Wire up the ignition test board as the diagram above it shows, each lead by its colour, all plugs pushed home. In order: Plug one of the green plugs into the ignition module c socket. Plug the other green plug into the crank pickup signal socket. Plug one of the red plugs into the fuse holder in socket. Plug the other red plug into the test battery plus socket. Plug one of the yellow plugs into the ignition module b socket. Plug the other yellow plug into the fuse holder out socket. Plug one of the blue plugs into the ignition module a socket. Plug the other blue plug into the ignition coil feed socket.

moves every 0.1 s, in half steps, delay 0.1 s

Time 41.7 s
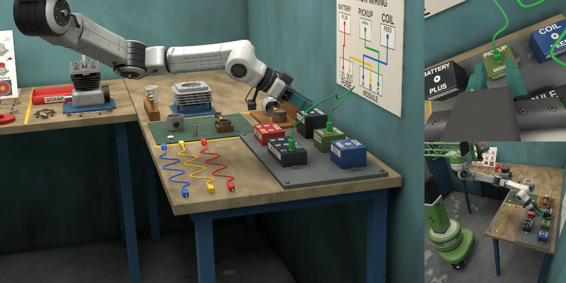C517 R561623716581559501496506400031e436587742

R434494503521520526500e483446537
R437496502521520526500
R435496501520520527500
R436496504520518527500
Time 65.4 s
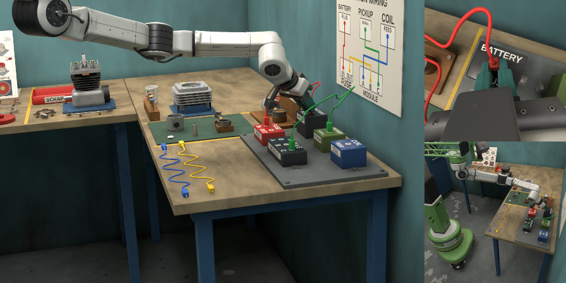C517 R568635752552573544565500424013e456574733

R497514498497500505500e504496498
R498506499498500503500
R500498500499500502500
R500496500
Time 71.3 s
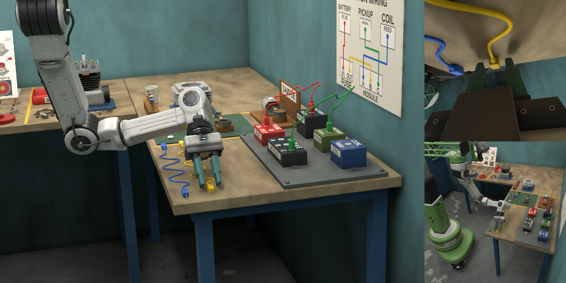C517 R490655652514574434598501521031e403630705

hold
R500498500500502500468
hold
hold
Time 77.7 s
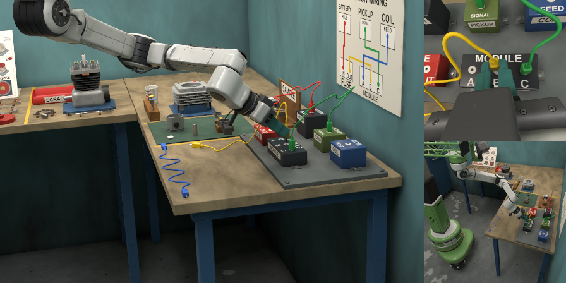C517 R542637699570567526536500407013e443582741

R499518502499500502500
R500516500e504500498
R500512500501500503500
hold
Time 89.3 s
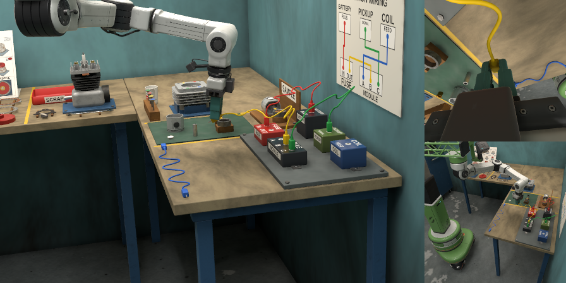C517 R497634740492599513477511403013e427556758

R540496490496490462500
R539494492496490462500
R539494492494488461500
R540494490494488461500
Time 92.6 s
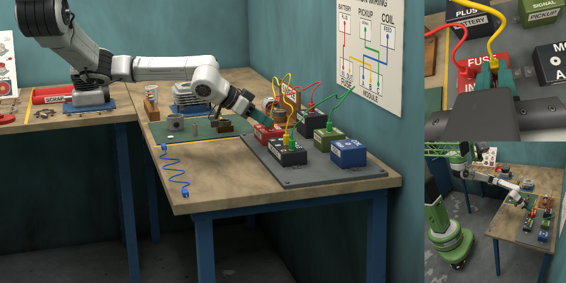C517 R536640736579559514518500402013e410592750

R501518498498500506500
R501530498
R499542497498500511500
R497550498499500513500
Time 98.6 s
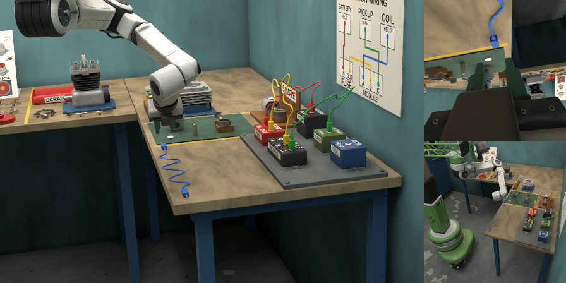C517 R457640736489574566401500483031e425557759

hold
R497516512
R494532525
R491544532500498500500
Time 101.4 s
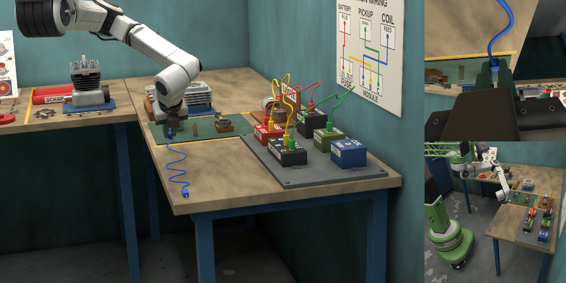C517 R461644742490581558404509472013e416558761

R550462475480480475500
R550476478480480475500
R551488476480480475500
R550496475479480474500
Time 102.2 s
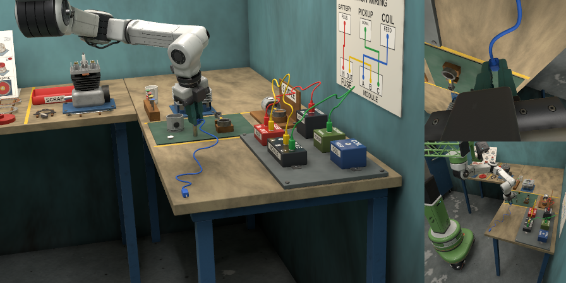C517 R482634732509595531425526440013e410566761

R551496476481480474500
R551498476480480475500
R550496478479480474500
R550496478479480474500
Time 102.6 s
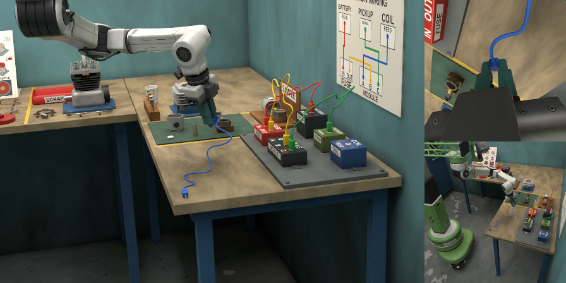C517 R493634727522596519440529426013e409576758

R550496478481480474500
R551496476480480475500
R551494476480480475500
R552494479480480475500
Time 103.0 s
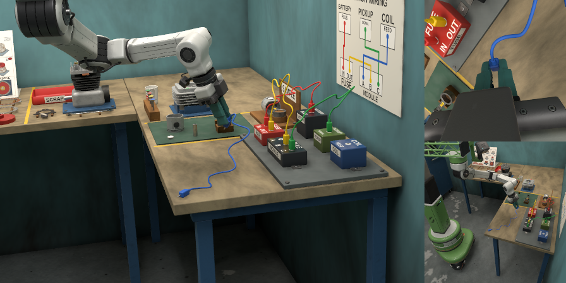C517 R504633722537592510457526414013e409585754

R552494479481480474500
R552494479480480473500
R550494478479480474500
R552494479480478475500e506540473
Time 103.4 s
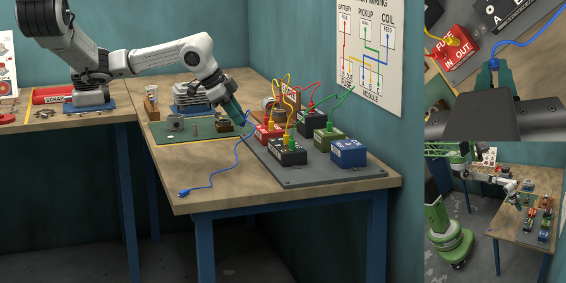C517 R515632717553585503475519405013e409594749

R554496480480478475500
R560496481480480475500
R565502487484484478500
R569508492486486481500
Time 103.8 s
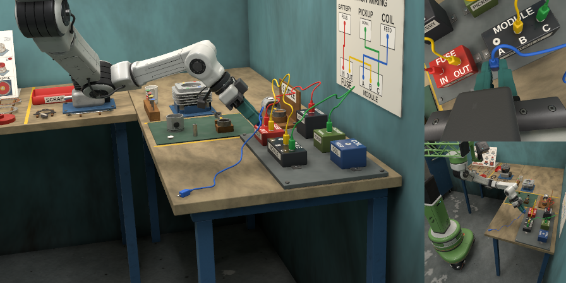C517 R527631713567575500492507401013e411602742

R560512496490490486500
R544510498495494492500
R523506501498496496500
R507502500
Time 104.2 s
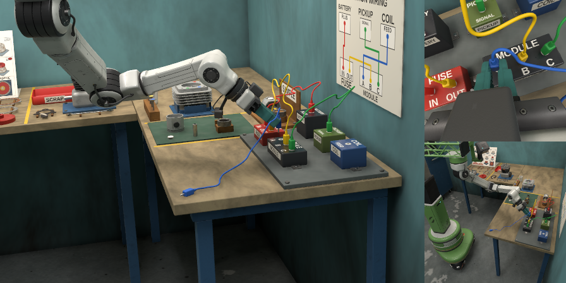C517 R539633712574568500500500400013e418607737

hold
hold
hold
hold
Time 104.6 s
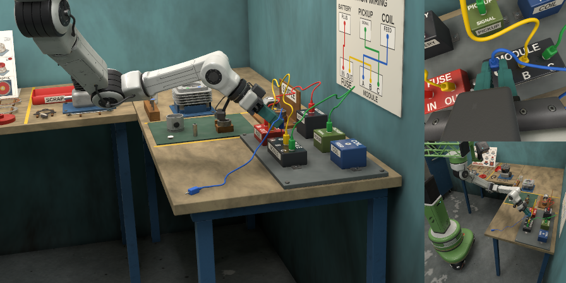C517 R540634712574567500501499400013e418607736

hold
hold
hold
hold
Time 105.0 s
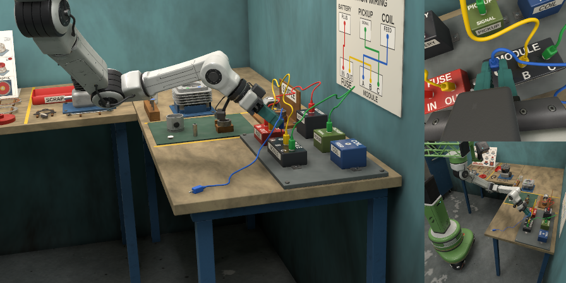C517 R540634712574567500501499400013e418607736

hold
hold
hold
R500514500501500498500
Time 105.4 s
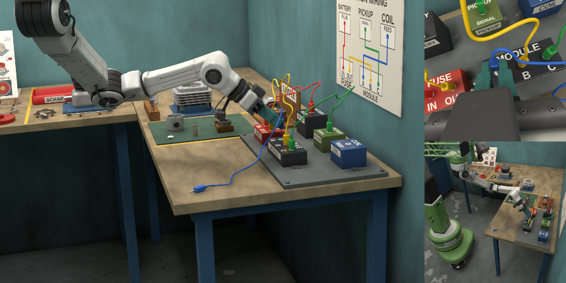C517 R540634712574567500501499400013e418607736

R498526499e493506496
R498528499
R500520500
R500518500501500503500
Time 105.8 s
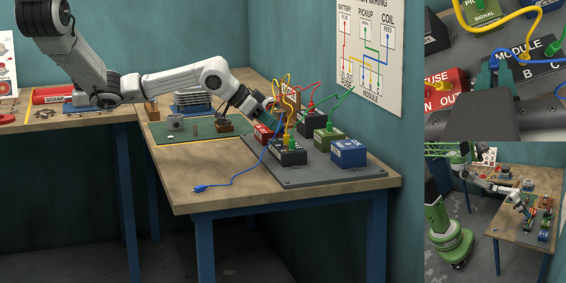C517 R540638712575567501501500400013e417608736

R498518499
R500518500
hold
hold
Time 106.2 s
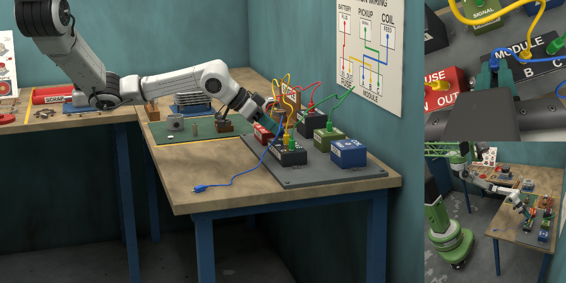C517 R540639712575566501501500400013e417609735

hold
R500520500500500504500
R498532499500500507500
R498542499501500510500
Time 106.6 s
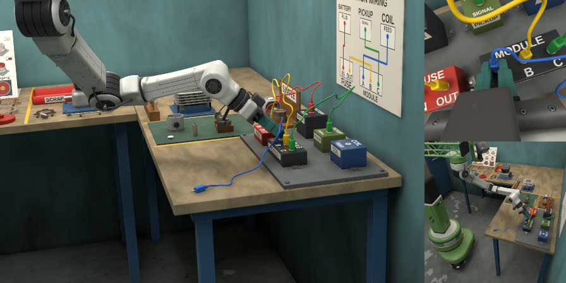C517 R540640712574567501501500400013e417609735

R498550499500500514500
R498550499
R497540498
R498528499501500510500
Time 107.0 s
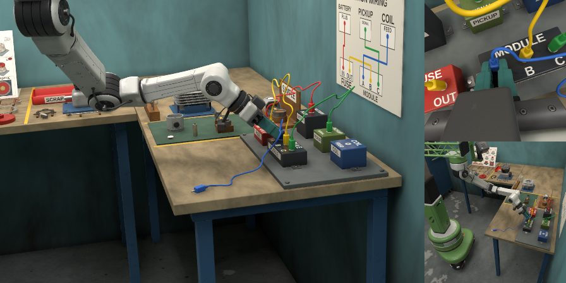C517 R540642712574567500501500400013e417609734

R500514500501500506500
R500504500501500503500
R501496498
R501496498500498500500
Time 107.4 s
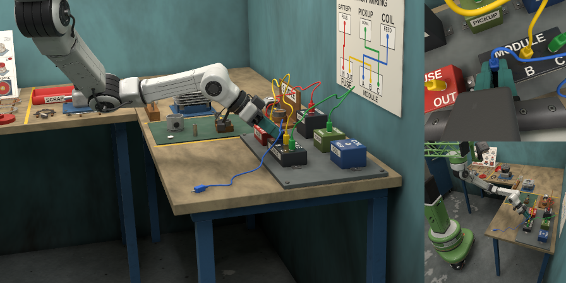C517 R540642712575567500501500400013e416610734

hold
hold
R500496500500500500518
hold
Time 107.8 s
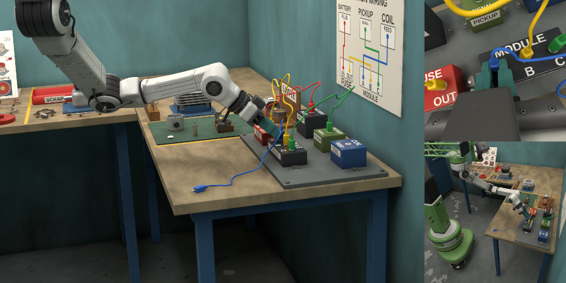C517 R540642712574567501501500400013e417610734

hold
hold
hold
R500500500
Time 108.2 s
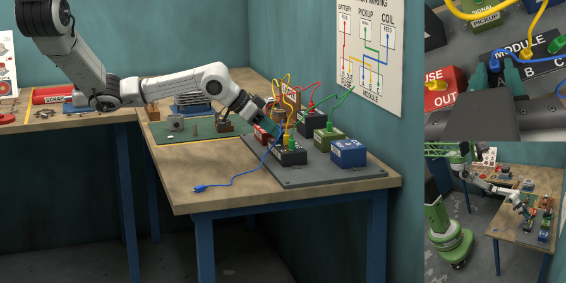C517 R540641712574567501501500400031e417610734

hold
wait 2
R488480500498498506500
R478458500497496512500e508474522
R467432500493494519500e516458534
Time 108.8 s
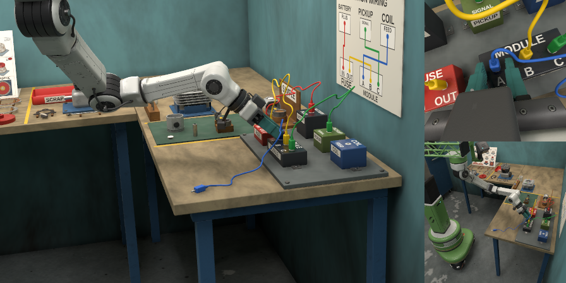C517 R539640712573568501502500400031e417609734

R459420497491492525500
R453424491489492531500
R453438481488490533500
R455468471487490535500
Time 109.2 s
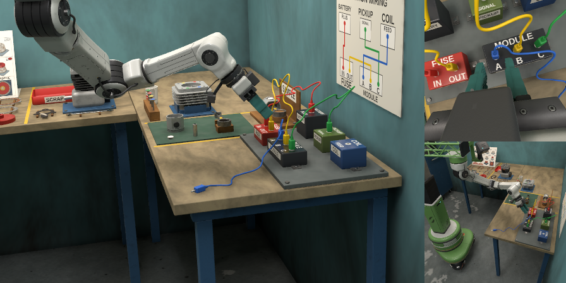C517 R531625711561580500508494400031e421600741

R458494461489490536500
R464512456489490536500
R465520451489488536500
R464524453487488535500e537494483
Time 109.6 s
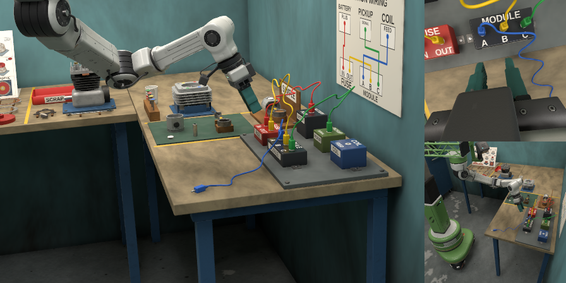C517 R522622704539592497517489402031e429595741

R464522453487490535500
R464522453487490535500
R464522448488490533500e532494483
R464520448488490533500e531484489
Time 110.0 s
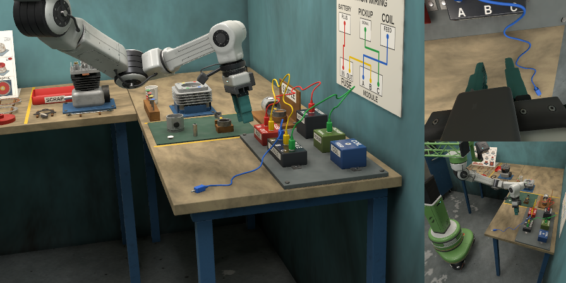C517 R515627694516598490528486405031e437594737

R464518453489488536500e530482491
R465520451489488536500e528486490
R465518451488490533500e526488489
R463518450488490533500e522492488
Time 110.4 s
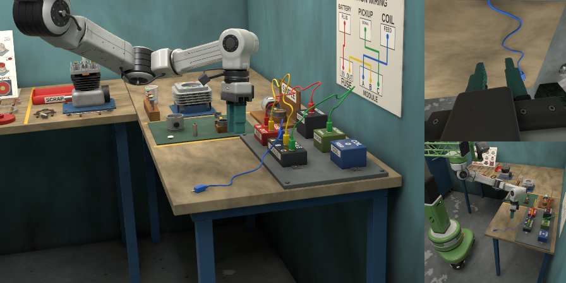C517 R507631683492598483539487409031e443591735

R463516450487490535500e523494486
R465516451487490535500e521496485
R466516449488488533500e518500483
R466516449488488533500e516502482
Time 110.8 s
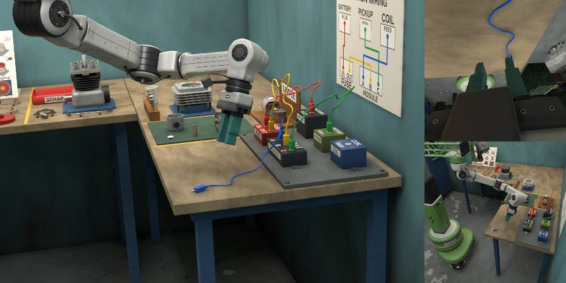C517 R500635673470591473549491413031e448590732

R466516449488490533500e516504482
R468514453488490533500e515508481
R471512457489490528500e509516479
R478508467490492522500
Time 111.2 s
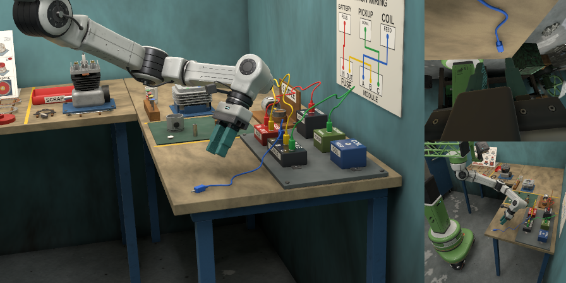C517 R493638663452579463557497418031e451591728

R485506476495494516500
R493502488497498508500
R496500495
hold
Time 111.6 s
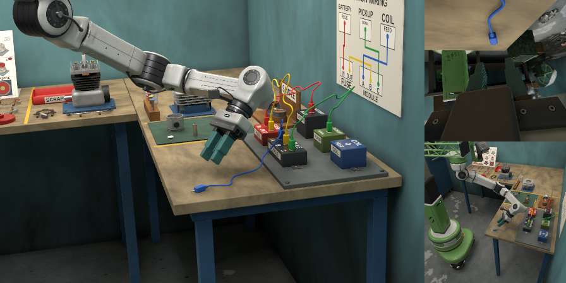C517 R489639657444571457561500421031e452594725

hold
R492516495499500502500
R483534486498498503500
R476548482498498503500
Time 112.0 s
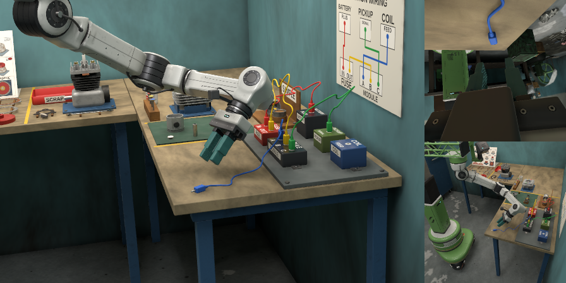C517 R489640657444571457561500420031e451595725

R476550482496498502500
R481542485
R488534490499500502500
R493528493
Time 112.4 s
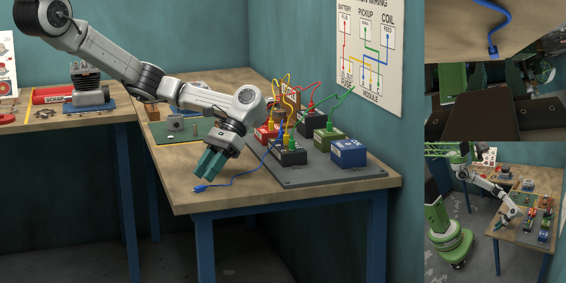C517 R484650653443569455562500421031e447601722

R493524496
R497512498
R498504499
hold
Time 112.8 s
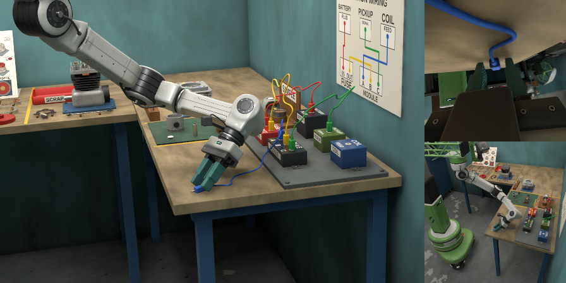C517 R483655652442568455561500421031e447603721

R500498500500500500468
R500498500
hold
hold
hold
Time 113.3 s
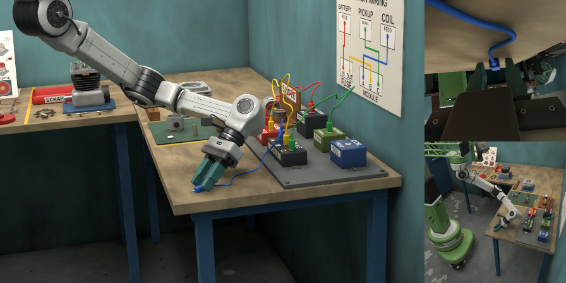C517 R483655652442568455561500421029e447603721

hold
hold
hold
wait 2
R509480501503500495500e508482510
